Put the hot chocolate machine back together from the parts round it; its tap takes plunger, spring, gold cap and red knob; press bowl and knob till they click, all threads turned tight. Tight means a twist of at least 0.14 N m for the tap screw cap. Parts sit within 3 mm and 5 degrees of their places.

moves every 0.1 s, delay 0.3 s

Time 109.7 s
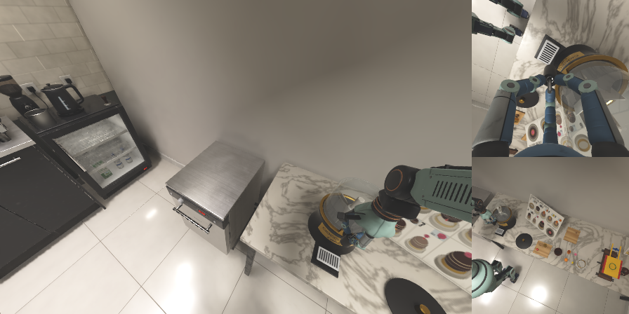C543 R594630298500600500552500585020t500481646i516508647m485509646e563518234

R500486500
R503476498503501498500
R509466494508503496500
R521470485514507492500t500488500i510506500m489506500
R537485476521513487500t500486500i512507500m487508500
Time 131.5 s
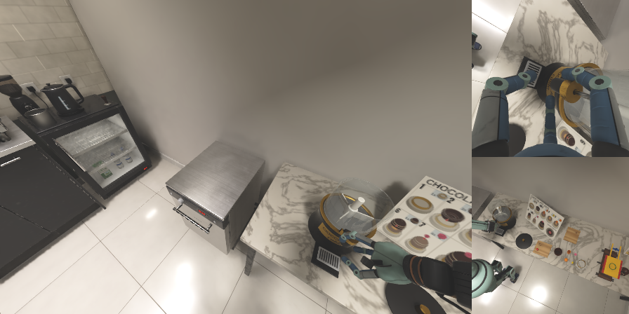C543 R592640294472581551557471577052t500466646i532512647m470517647e572519230

hold
hold
R504500494
R507499490
R511499491
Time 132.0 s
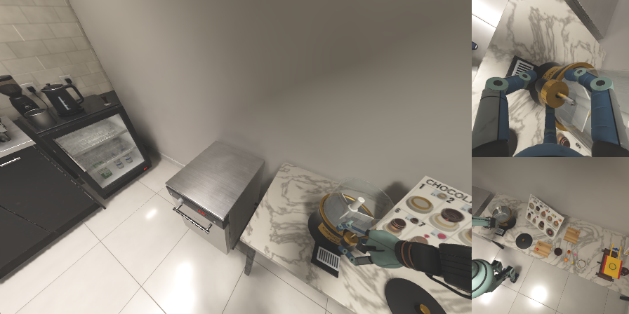C543 R594640299472581552557471577052t500466646i530517647m470517647e573520232

R515500495
R518501496i496499499
R519500494i492498498
R513500487i491496498
R505500481i493495498
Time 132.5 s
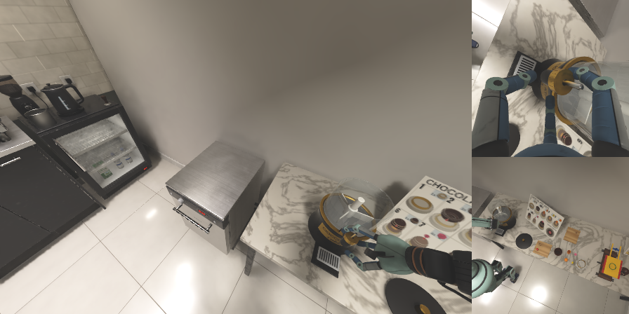C543 R598640296472581552557471577056t500466646i536518648m470517647e575520231

R495500481
R488500484
R483500490
R479500496i504497501
R478501505i507498502
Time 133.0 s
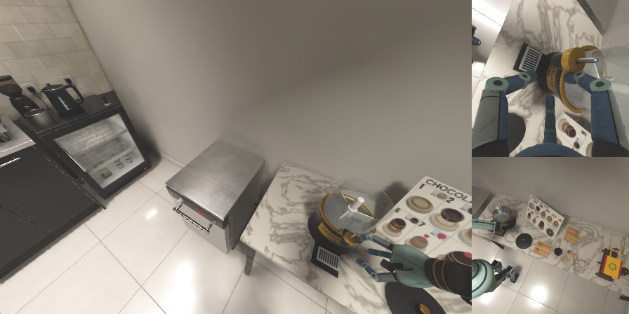C543 R603640289472581552557471577050t500466646i525519646m470517647e576520229

R481501513i511499502
R488501519i511503503
R495501522i509505502
R502500524i505505501
R506500523i500503500
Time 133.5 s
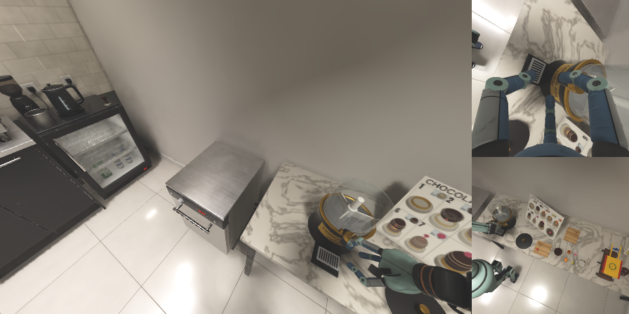C543 R594640288472581552557470577048t500466646i525512645m470517647e571518227

R505500515i497501500
hold
R500499500
hold
R500500500500499499500
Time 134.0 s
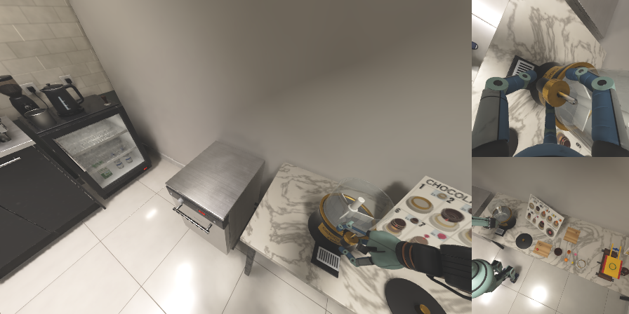C543 R594640299472581551557471577053t500466646i531517647m470517647e573520232

R500498500497495495500
R500495499494491490500
R499493499492486485500
R499492500490483482500
R499492500490483480500
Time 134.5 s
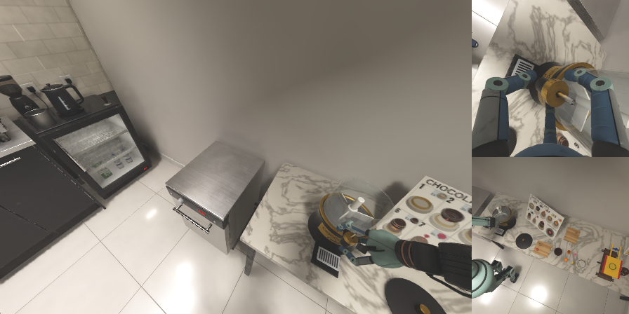C543 R594640299474584548551470581052t500466646i530517647m470517647e570519231

R500492500490483480500i498499500m501500500
R500493499491485483500t500507498i490495497m509495497
R500494500493488487500t500501500i498499500m501500500
R500497500496493493500t500510497i488493495m512493496
R500499499498498497500t500502501i498499501m501499501
